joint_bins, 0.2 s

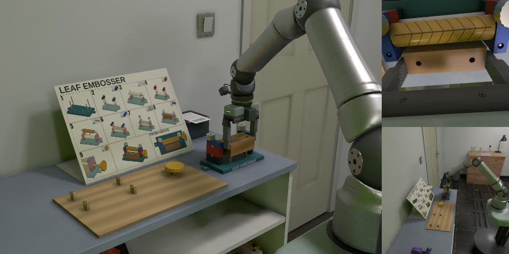R joints 30 45 12 85 -11 52 -14, 593 -224 81, 0 0 -100, 0 -100 0, 107. Torso joints 503. Base. Camera -312 778 576, 71 -63 -32, -66 -75 0

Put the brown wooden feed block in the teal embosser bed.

128 129 128 129 128 126 128 225 128 128 128 128
